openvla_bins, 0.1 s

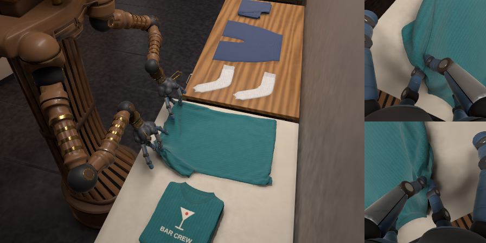R -119 142 1602, 52 70 49, -80 20 56, 0, tips 0 -8 182, 116 0 177, 7 6 182, -116 0 177. L -20 -104 1839, 52 70 49, 81 -20 -56, 0, tips 0 8 181, 116 0 177, 1 -9 183, -116 0 177. Base. Camera 2131, 0 -70 -72

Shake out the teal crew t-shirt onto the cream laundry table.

121 130 133 128 127 129 0 128 128 128 128 128 128 128 128 128 128 128 128 121 130 134 128 127 129 0 128 128 128 128 128 128 128 128 128 128 128 128 128 128 128
